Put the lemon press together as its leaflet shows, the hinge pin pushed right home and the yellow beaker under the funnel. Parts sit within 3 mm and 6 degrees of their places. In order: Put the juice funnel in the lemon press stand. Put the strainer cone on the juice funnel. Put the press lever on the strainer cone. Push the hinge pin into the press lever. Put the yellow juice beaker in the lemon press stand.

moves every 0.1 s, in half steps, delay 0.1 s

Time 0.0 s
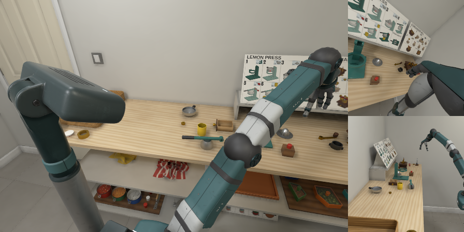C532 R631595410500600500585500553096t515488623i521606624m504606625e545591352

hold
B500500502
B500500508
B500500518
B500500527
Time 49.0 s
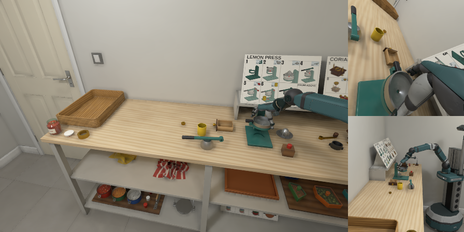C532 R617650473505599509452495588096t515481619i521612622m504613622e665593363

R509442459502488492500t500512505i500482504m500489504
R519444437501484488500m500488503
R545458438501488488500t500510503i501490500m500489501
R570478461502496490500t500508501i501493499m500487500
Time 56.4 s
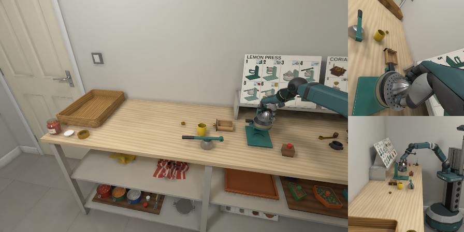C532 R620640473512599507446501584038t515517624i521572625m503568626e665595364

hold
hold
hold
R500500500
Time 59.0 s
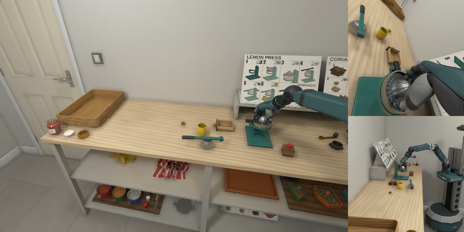C532 R618648473512599509445499583057t514509624i521581625m505580626e665595365

Ri500499500
R500502500t500502500
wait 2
R500480500
R500460500m500500501
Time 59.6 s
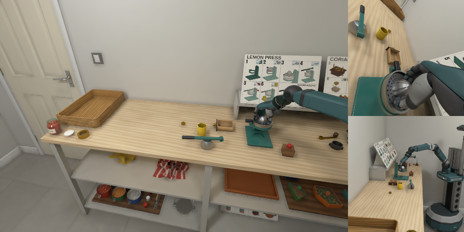C532 R618648473512599509445499583053t515513624i521580626m504581625e665595365

R500446500
R500444500m500499500
R500450500
R500460500
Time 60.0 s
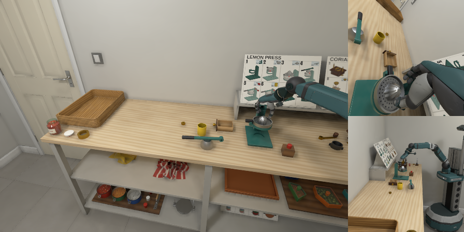C532 R618636474512599509445499583052t515513624i521580626m504580625e664595365

R500478500
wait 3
Rt500498501i499504501m500496498
Rt500490501i498512501m500479488
Rt500481500i496519500m501467469
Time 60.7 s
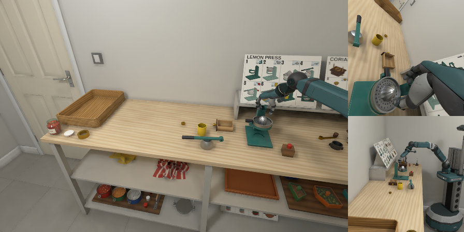C532 R618632473512599509445499583052t515513624i521581626m504579625e664596366

Rt500480499i495518498m502470460
Rt500484498i496514497m502484466
hold
Rm500498493
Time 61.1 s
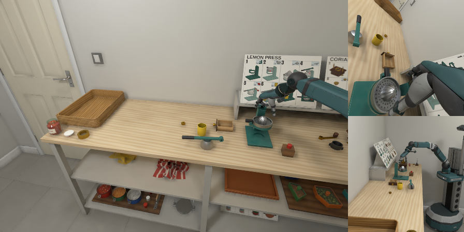C532 R618633473512599509445499583065t515493625i517600625m505545590e664596366

Rm500500495
hold
R498500498t500510501i500495502m500501497
R484504488500508508500t500516501i500489502
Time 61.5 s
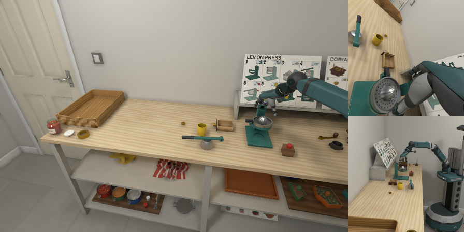C532 R618632473512599509445499583071t515488623i515606624m506543576e664596366

R466510478500516518500i500487502
R453514473499520524500t500512500i500487500
R445516473498520526500t500513500i500490500
R432520476498518528500t500514500i500490499
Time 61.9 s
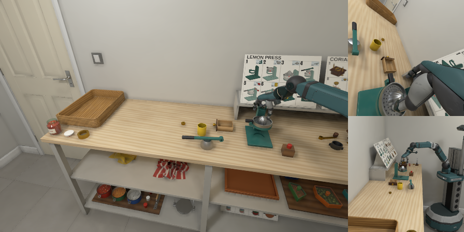C532 R611634470501600508453493588048t515504624i515592626m506544575e664593361

R421520478497518530500t500514500i500489500
R410522482497516530500t500510500i500489500
R405522485497514532500t500503500i500488500
R405522487495514532500t500504499i500493499m500500499
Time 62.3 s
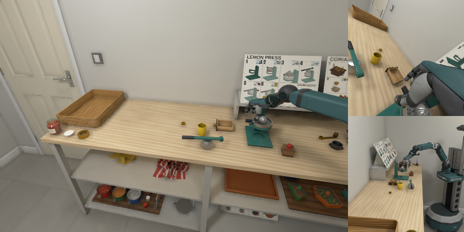C532 R594639465481598507467487594026t515520624i515578626m506544575e660592358

R404522488493514531500t500501500i500496500m500500499
R404524490493512531500t501507499i501492499
R406526491493512531500t502517496i502482496m500500497
R412528492493514531500t500504499i500496499m500500501
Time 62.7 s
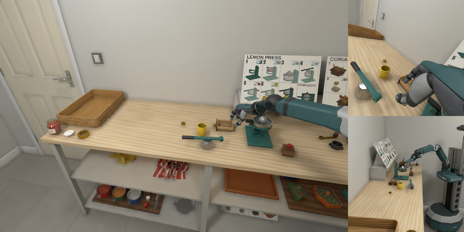C532 R573643463460592505481486597019t515523624i516570625m506544574e653596360

R418530492491514531500t499495501i498506501
R430534492491514531500m500500502
R442538495489514530500i499506501
R460544495489516530500
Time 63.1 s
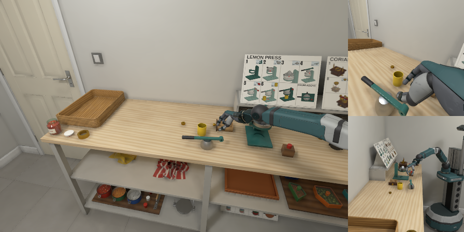C532 R555650461441581504493490599015t515526624i515568625m506544574e646602362

R476550499489516528500
R486544499490514524500
R490536500494510519500
R494518499498506510500
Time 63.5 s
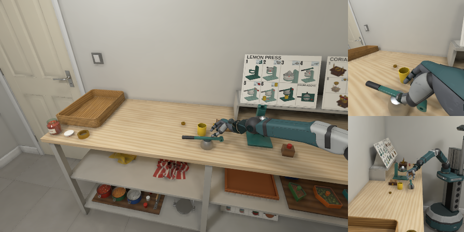C532 R548659460426568506506498600018t515523624i515570625m506544574e643606363

hold
R500500500500500500500
hold
R502500500
hold
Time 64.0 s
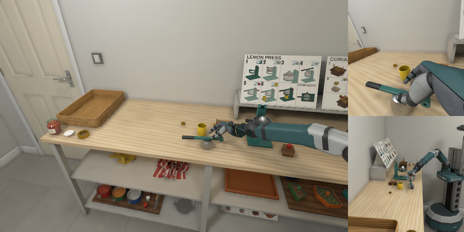C532 R547661460424564507508500600019t515523624i515570625m506544574e642606363

hold
hold
R500514500
R502528500
R502530500
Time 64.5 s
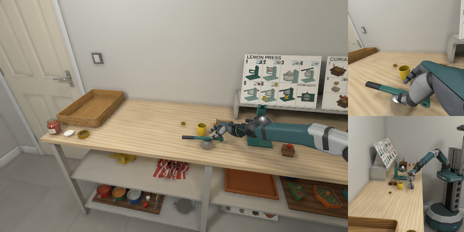C532 R547662460424564507508500600019t515523624i515570625m506544574e642606364

R502524500
hold
hold
R500502500t500505500i500496500
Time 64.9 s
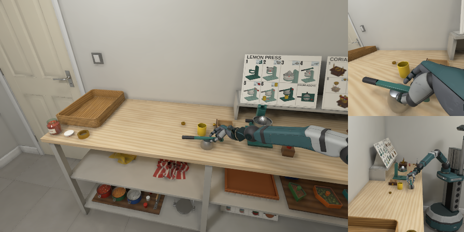C532 R547667460424564507508500600019t515523624i515570625m506544574e642608364

hold
Rt500505500
Rt500499500i500496500
R500502500t500499500i500496500
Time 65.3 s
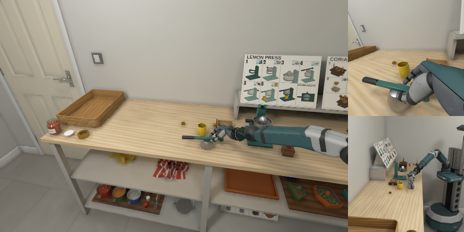C532 R548667460424564507508500600014t515527624i515567625m506544574e642608364

Ri500496500
Ri500496500
Ri500496500
Ri500495500
Ri500495500
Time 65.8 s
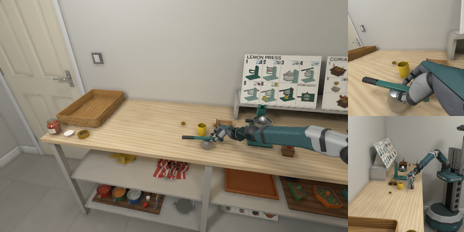C532 R548667460424564507508499600012t515526624i515562626m506543574e642608364

hold
Rt500508498i501492497m500500499
Rm500500498
hold
Rt500506499m500500498
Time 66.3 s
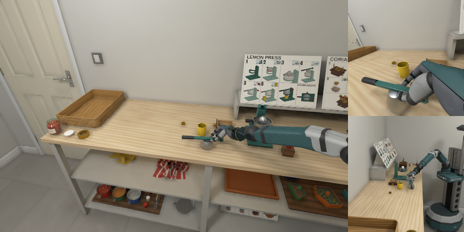C532 R548667461424564507509499600009t515528624i516558625m506544573e642608364

hold
hold
R512502491498502500500m500500499
R529502482
R538500478500502500500t500506499i501495499
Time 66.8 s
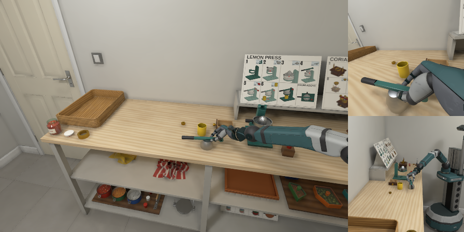C532 R549667460424564507509500600006t516530624i516557624m506544571e643607364

R540500476500502500500i501494499m500500498
R538500478500502500500t500508498i501492498m500500497
R538500478500502500500t500509498i501490497m500500497
R533500481t501511497i502489496m500500497
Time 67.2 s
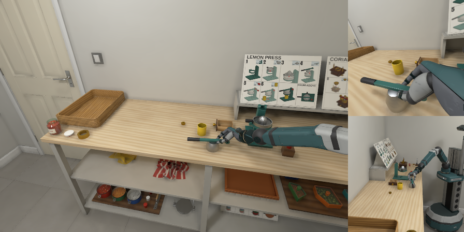C532 R556667456424564508511500599006t516530624i516557625m506544570e647600360

R526500483498502500500t501512497i502489496m500500497
R514502491t501513496i502488495m500500497
R505500497m500500497
R500500500
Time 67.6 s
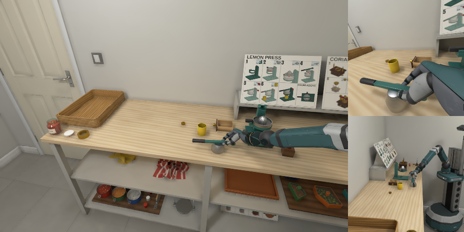C532 R563667452424564509512500599005t516530624i516556625m506544566e650596357

Rt501516495i503485494m500501498
Rt500510497i501491497
Rt500503499i500497499m500500501
Rt500499500i499501500
Rt500497500i500503500
Rt500495500i499505500
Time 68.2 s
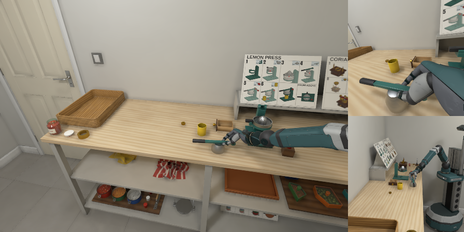C532 R563667452424564509512500599007t516529624i516557625m506545565e650596357

Rt500491500i499513500m500500502
Rt500495500m500501504
Rt500499500i500508500m500499507
Rm500500504
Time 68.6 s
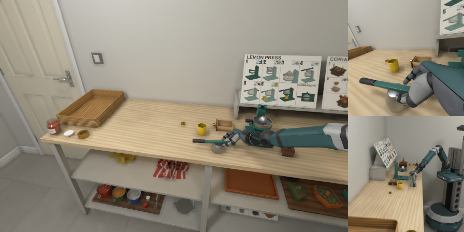C532 R563667452424564509512500599020t515522624i515569625m507545567e650596357

Rm500500502
Rm500500503
Rm500500502
Rm500500502
Rm499500503
hold
R500498500
R500480500502498498500m500500502
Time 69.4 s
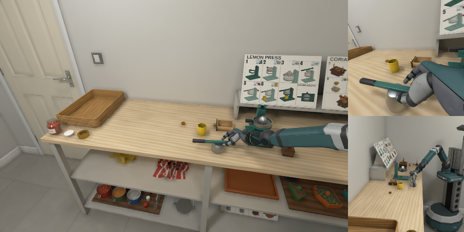C532 R563667452424564509512500599019t516523624i515570625m506544573e651595357

R498460500505496497500m500500502
R498452500512492492500m501500500
R498458500518486486500m500500499
R498464498523484481500
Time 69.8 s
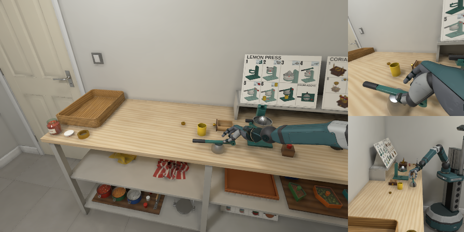C532 R563660452426566510509495599019t516523624i516571625m506543575e652594355

R499470496525482481500
R499476494525484481500
R499482494523484481500
R500486492523484481500
